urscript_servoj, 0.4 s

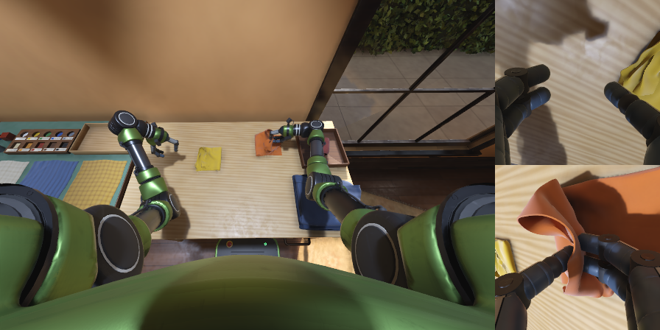R joints 12 30 53 79 -91 73, 670 -139 865, 20 61 -76, 0 -78 -63, 0, tips 0 -7 143, 12 8 145, -12 7 145. L joints 28 21 96 45 -115 102, 539 389 937, 0 0 -100, 34 -94 0, 50, tips 0 34 145, 12 -33 147, -12 -33 147. Torso joints 638. Base. Head 0 62. Camera 99 0 1625, 47 0 -88, 0 -100 0
servoj([0.2008, 0.5229, 0.9174, 1.3853, -1.5895, 1.2768]) # right
rq_move(255) # right
set_thumb([0.000, -0.007, 0.143]) # right
set_index([0.012, 0.008, 0.145]) # right
set_middle([-0.012, 0.007, 0.145]) # right
servoj([0.4972, 0.3639, 1.6678, 0.7825, -2.0103, 1.7807]) # left
rq_move(155) # left
set_thumb([0.000, 0.034, 0.145]) # left
set_index([0.012, -0.033, 0.147]) # left
set_middle([-0.012, -0.033, 0.147]) # left
set_torso([0.638])
set_base([0.000, 0.000, 0.0000])
set_head([-0.0017, 1.0821])

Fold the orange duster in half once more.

servoj([0.2588, 0.5975, 0.6562, 1.4554, -1.6195, 1.0760]) # right
set_thumb([0.000, 0.001, 0.139]) # right
set_index([0.012, 0.001, 0.142]) # right
set_middle([-0.012, 0.000, 0.142]) # right
rq_move(154) # left
set_base([0.000, 0.000, -0.0002])
